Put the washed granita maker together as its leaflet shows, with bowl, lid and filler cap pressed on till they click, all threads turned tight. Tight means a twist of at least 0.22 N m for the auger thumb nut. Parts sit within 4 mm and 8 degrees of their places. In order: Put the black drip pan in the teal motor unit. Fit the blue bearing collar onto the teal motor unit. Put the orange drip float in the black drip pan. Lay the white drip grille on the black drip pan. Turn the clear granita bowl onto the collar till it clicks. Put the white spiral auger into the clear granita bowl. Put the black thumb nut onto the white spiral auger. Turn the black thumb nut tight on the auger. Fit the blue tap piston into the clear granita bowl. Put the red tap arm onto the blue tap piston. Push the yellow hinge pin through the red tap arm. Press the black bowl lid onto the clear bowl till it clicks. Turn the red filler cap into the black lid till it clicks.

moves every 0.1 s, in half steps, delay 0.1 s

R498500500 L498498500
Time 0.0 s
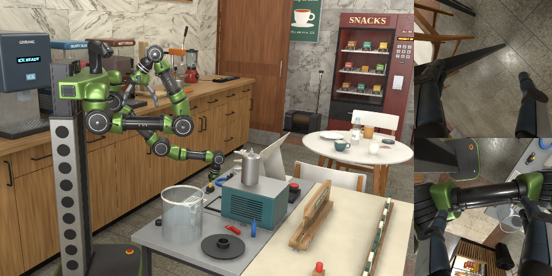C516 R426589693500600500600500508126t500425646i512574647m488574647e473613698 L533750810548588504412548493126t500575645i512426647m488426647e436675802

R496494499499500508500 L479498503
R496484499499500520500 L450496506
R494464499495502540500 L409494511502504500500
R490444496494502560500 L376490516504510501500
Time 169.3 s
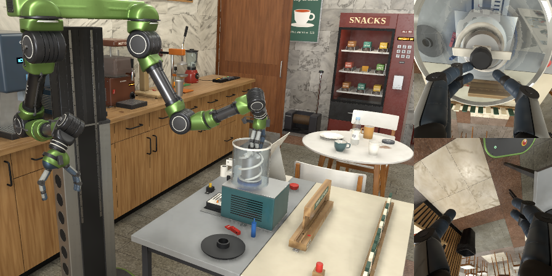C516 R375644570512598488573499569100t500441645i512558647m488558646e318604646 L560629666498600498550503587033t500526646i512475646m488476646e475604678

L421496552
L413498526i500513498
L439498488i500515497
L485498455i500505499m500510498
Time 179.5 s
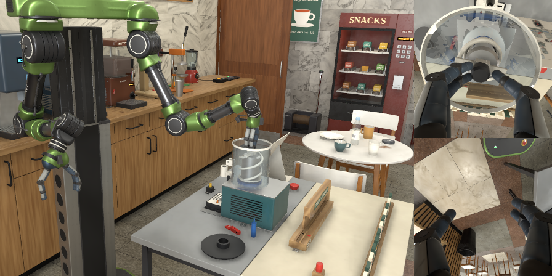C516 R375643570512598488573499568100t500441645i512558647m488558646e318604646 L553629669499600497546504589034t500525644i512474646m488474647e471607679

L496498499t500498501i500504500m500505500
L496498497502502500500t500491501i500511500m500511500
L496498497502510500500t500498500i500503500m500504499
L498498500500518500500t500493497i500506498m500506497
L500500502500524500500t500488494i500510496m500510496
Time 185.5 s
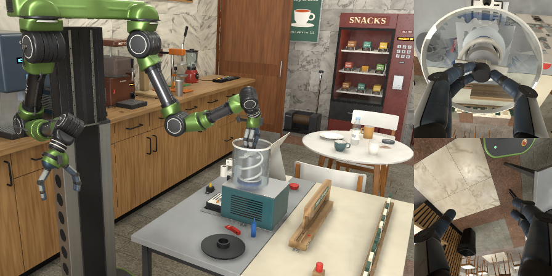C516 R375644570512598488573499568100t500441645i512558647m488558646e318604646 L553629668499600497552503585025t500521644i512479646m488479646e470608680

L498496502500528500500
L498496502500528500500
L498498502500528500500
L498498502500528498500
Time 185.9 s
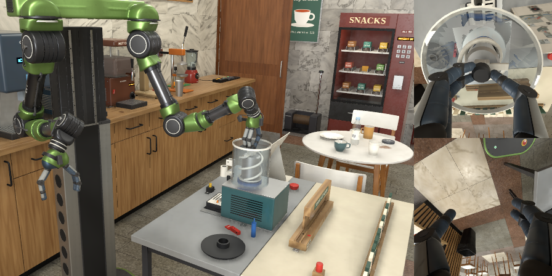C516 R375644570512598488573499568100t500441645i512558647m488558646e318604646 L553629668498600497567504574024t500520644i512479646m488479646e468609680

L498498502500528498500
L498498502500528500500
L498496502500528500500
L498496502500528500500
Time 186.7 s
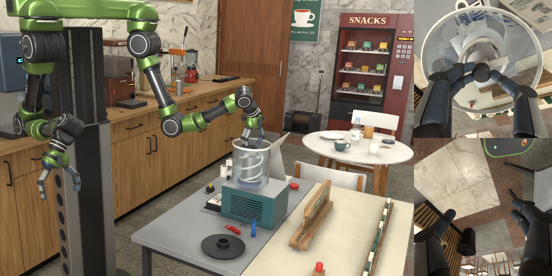C516 R375644570512598488573499568100t500441645i512558647m488558646e318604646 L553629668497600499587503549024t500520644i512479646m488479646e465610682

L498496502500528498500
L498496500500528498500
L498498500500528500500
L498498500500528500500
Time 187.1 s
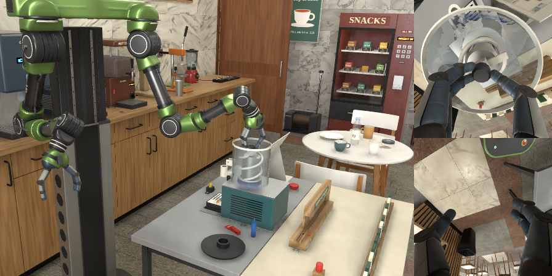C516 R375644570512598488573499568100t500441645i512558647m488558646e318604646 L553629668497600499593503537024t500520644i512479646m488479646e464611683

L498498502500528500500
L498496502500528500500
L498496500500528500500
L498498500498528500500
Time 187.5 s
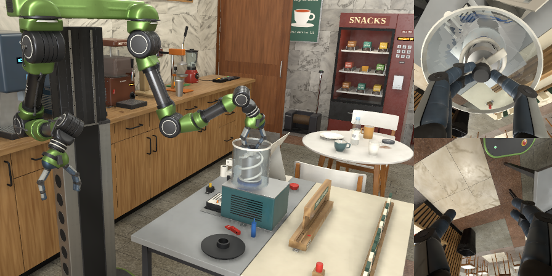C516 R375644570512598488573499568100t500441645i512558647m488558646e318604646 L553629668497600499598503521024t500520644i512479646m488479646e463611684

L498498502498528500500
hold
L498496502500510498500
hold
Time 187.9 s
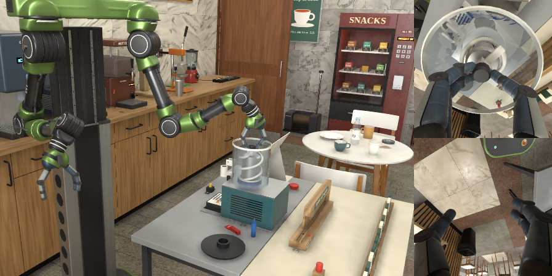C516 R375643570512598488573499568100t500441645i512558647m488558646e318604646 L553629668497600499600504505024t500520644i512479646m488479646e463611685

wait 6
Lt500493498i500507498m500506498
L498494502500496502500t500501500i500501500m500501500
L497494504500474502500t500501500i500499500m500498500
L497496504500446502500t500502500i500497500m500497500
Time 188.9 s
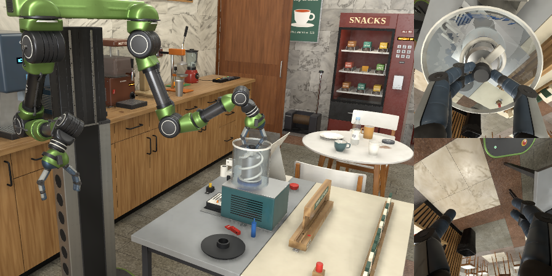C516 R375644570512598488573499568100t500441645i512558647m488558646e318604646 L553629668497600500600503505025t500521644i512479646m488479646e462611685

L497498504500414500500t500502500i500497500m500497500
L495498503502394500500
L496498501502386498500
L497498504502390498500
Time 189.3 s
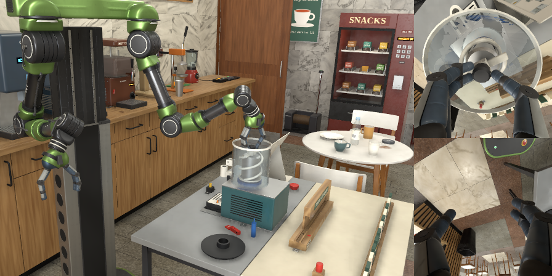C516 R375643570512598488573499568100t500441645i512558647m488558646e318604646 L553628669496600498590504544031t500524645i512476647m488475646e465610683

L498498502502410498500t500501500i500499500
L498496502502434500500t500502500m500499500
L496496501500460500500t500502501i500498500
L496498501t500502501
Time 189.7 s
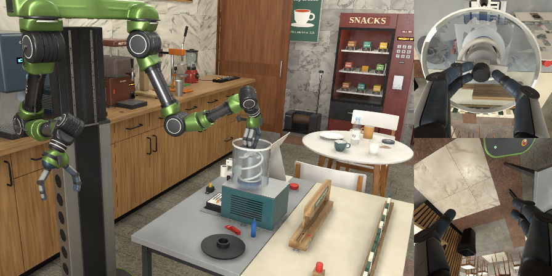C516 R375644570512598488573499568100t500441645i512558647m488558646e318604646 L553628669498600497553503585033t500525645i512475647m488475646e470608680

Lt500502501i500499500
hold
hold
hold
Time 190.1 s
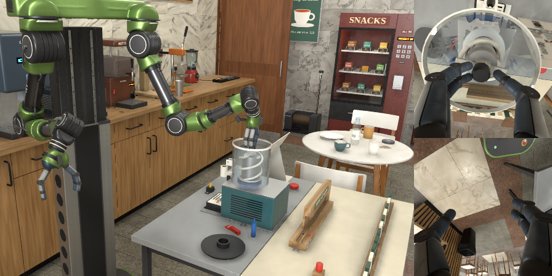C516 R375643570512598488573499568100t500441645i512558647m488558646e318604646 L553628669499600497546503589036t500527646i512474647m488474646e471607679

hold
hold
L498500500
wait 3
Lt500495500i500504500m500504500
L498498502500502500500t500489500i500511500m500511500
L498498502500510500500t500495498i500504499m500503499
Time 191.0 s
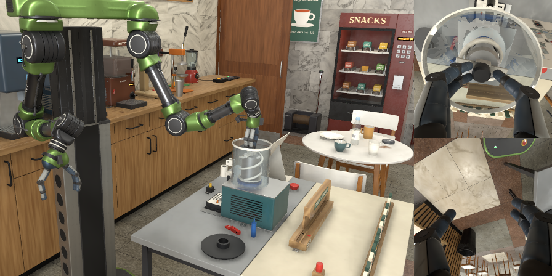C516 R375644570512598488573499568100t500441645i512558647m488558646e318604646 L553629669499600497546503589033t500525646i512475647m488476646e471607679

L498498502500518500500t500491497i500507498m500507498
L500500502500524500500t500486493i500510495m500512495
L500498502500526500500t500490496i500508497m500509497
L500498502500528500500t500490497i500509498m500510498
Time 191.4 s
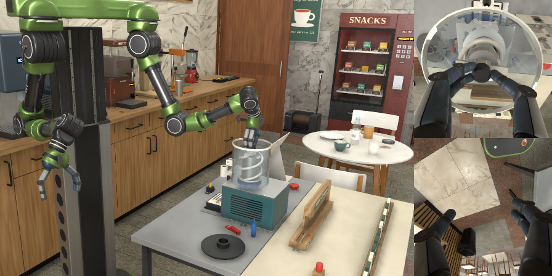C516 R375644570512598488573499568100t500441645i512558647m488558646e318604646 L553629669498600497554504584024t500520644i512479646m488478646e470608680

L500496500500528500500m500511497
L498496500500528498500
L500498500500528498500
L500498500500528498500
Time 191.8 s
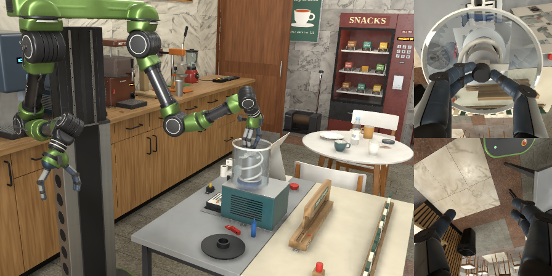C516 R375644570512598488573499568100t500441645i512558647m488558646e318604646 L553629668497600498567504574024t500520644i512480646m488478646e468608680

L500498500500528500500
L500498500500528500500t500488496i500510497m500512497
L500498500500528500500t500490497i500508497m500510497
L500498500500528500500
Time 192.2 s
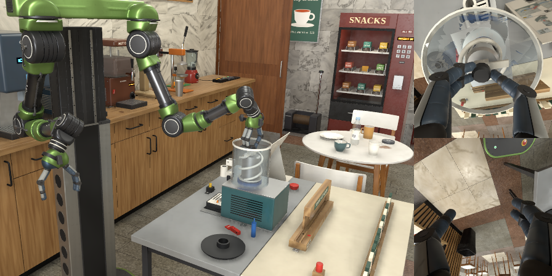C516 R375644570513598488573499568100t500441645i512558647m488558646e318604646 L553629668497600498577503564024t500520644i512480646m488478646e467609681

L500498500500528500500i500509497m500511497
L500498500500528500500t500488495i500511496m500512496
L498498500498528498500t500486495i500512496m500514496
L500498500498528498500t500485494i500513496m500515495
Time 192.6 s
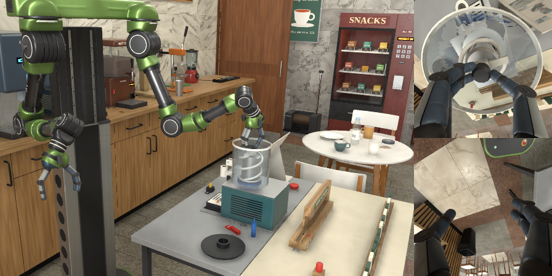C516 R375644570513598488573499568100t500441645i512558647m488558646e318604646 L553629668496600499587504549024t500520644i512480646m488478646e466610682

L498498500500528500500
L500498500500528500500
L498498500500528500500t500487496i500511497m500513496
L498498500500528500500t500489496i500510497m500512496
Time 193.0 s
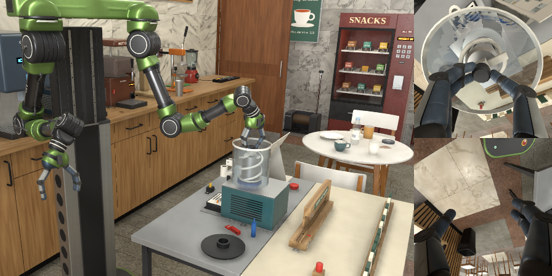C516 R375643570512598488573499568100t500441645i512558647m488558646e318604646 L553629668496600499594504534024t500520644i512480646m488478646e464610683

L498498500500528500500t500491497i500508497m500511497
L500498500500528500500
L500498500498528500500
L498498500498528498500
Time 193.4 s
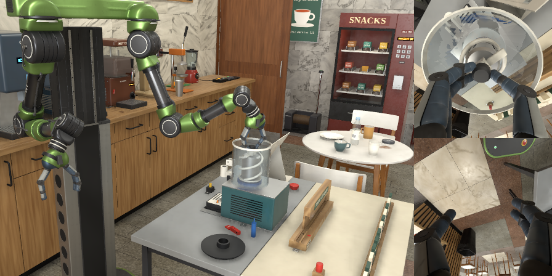C516 R375643570512598488573499568100t500441645i512558647m488558646e318604646 L553629668496600500598504519024t500520644i512479646m488478646e463611684

L498498500498526498500t500489496i500510497m500512496
L498498500500518500500t500487496i500512497m500514496
Lt500491497i500508498m500511497
hold
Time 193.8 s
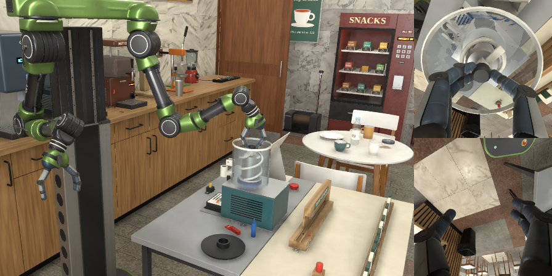C516 R375643570512598488573499568100t500441645i512558647m488558646e318604646 L553629668496600500600504505024t500520644i512480646m488478646e463611685

Lt500490497i500509497
Lt500488496i500511497m500513496
Lt500490497i500509497m500511497
Lt500495499i500505499m500506499
L500498500500500498500t500500499i500499500m500500501
L500498500498486498500t500501500i500498500m500499500
L500498502498458498500t500503500i500497500m500497500
L498500502500426500500t500504500i500497500m500497499
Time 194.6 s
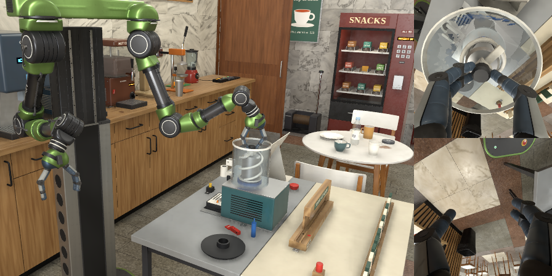C516 R375643570513598488573499568100t500441645i512558647m488558646e318604646 L553629668497600500600503506027t500521644i512478647m488476647e463611685

L497500504500398500500
L496498501500384500500
L495496503500380498500
L496496501502392498500t500501501i500499500
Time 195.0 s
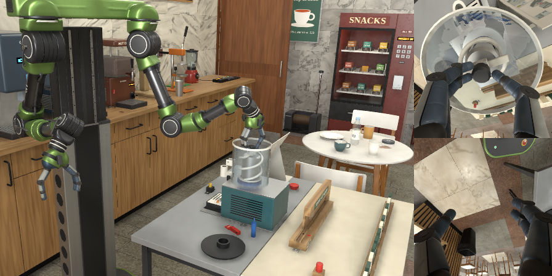C516 R375644570512598488573499568100t500441645i512558647m488558646e318604646 L553629668497600497584504553033t500525644i512475647m488474646e465610682

L497496504502416500500t500502501
L498498502502444500500t500494501i500509500m500508500
Lt500499500i500502500m500501500
L498500502500488500500t500494498i500505498m500504499
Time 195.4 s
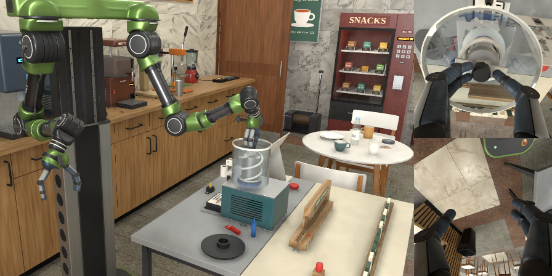C516 R375644570512598488573499568100t500441645i512558647m488558646e318604646 L553629669499600497546503589033t500525645i512475647m488475646e470607679

L498498502t500490496i500509497m500507498
Lt500485494i500513496m500511497
Lt500492497i500509497m500506498
L500498502500506500500t500491497i500511497m500508498
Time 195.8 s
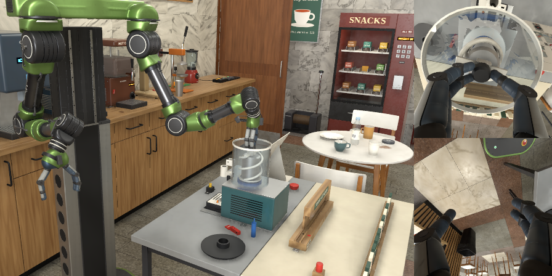C516 R375644570513598488573499568100t500441645i512558647m488558646e318604646 L553629668499600497541503591025t500520644i512478646m488478646e471607679

L500498500500514500500
L500498500500520500500t500489497i500512497m500509498
L500498500500526500500t500488496i500514496m500510497
L500498502500528500500t500489497i500512497m500509498
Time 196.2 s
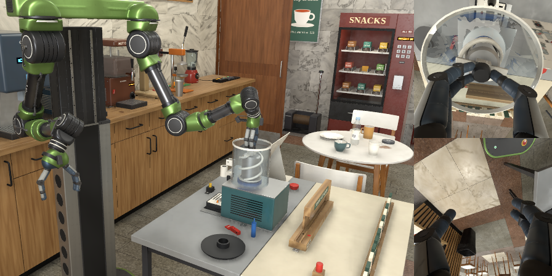C516 R375644570513598488573499568100t500441645i512558647m488558646e318604646 L553629668499600497546503589024t500520644i512478646m488479646e470607679

L500498500500528500500t500488496i500513496m500510497
L500498500500528498500t500486495i500515496m500511497
L500498500500528498500i500515495m500512496
L500498500500528498500
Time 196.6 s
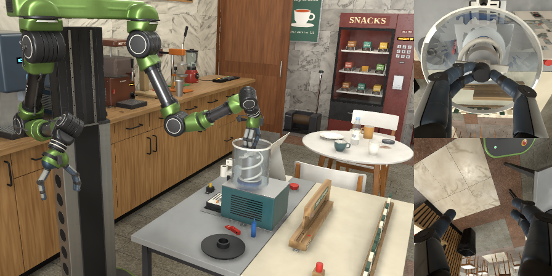C516 R375644570512598488573499568100t500441645i512558647m488558646e318604646 L553629668498600497558503582024t500519644i512478646m488479646e469608680

L500498500500526500500
L500498500500526500500
L500498500500528500500
L500498500500528500500
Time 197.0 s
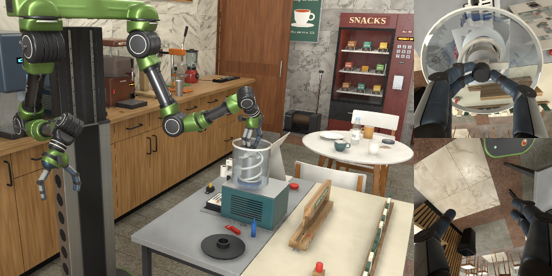C516 R375644570513598488573499568100t500441645i512558647m488558646e318604646 L553629668498600498571503570023t500519644i512478646m488479646e467609681

L500498500500528500500
L500498500500528498500
L500498500500528498500
L500498500500528498500
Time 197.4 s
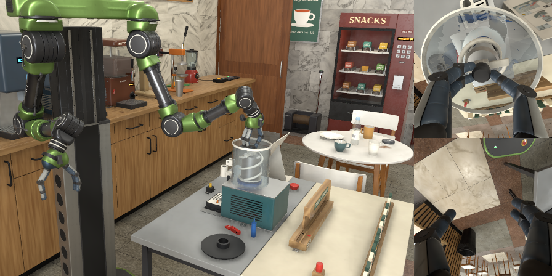C516 R375643570513598488573499568100t500441645i512558647m488558646e318604646 L553629668497600498581503558023t500519644i512478646m488479646e466610682

L500498500500526500500
L500498500500526500500
L500498500498528500500
L500498500498528500500
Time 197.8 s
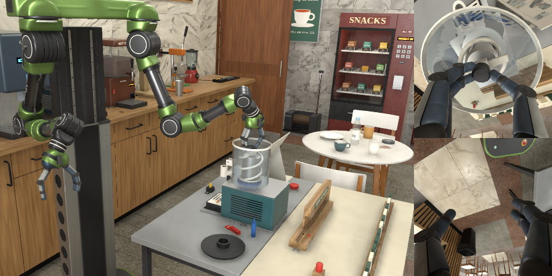C516 R375643570513598488573499568100t500441645i512558647m488558646e318604646 L553629668497600499589503545023t500519644i512478646m488479646e465610683

L500498500500528500500
L500498500500528500500
L500498500500528498500
L500498500500528498500
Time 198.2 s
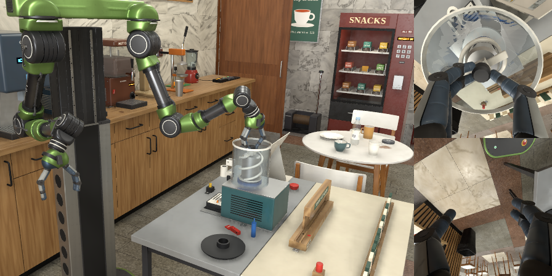C516 R375643570513598488573499568100t500441645i512558647m488558646e318604646 L553629668497600499595503530023t500519644i512478646m488479646e464611683

L500498500500526500500
L500498498500526500500
L500498498498528500500
L500498500498524500500
